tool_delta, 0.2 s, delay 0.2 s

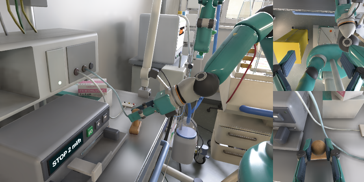R 12 306 554, -81 56 20, 24 0 97, 28. L 138 62 405, 0 100 0, 35 0 94, 96. Camera 364, 2 38 93, 100 -5 0

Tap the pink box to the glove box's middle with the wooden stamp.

R519501484500499502472 L500500500
